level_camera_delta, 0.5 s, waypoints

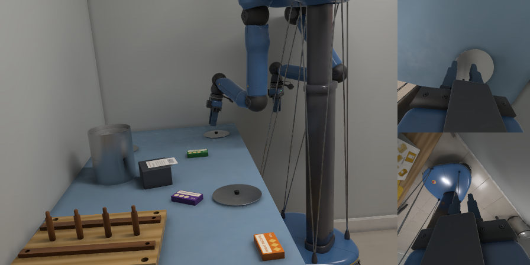R 396 478 2086, 0 100 0, 54 0 84, 21. L 34 492 1957, -22 97 -4, -17 0 99, 32. Base. Camera 574, -2 27 96, 100 8 0

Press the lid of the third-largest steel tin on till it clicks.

R500499498500500500500 L500500498500500500500 B514474475
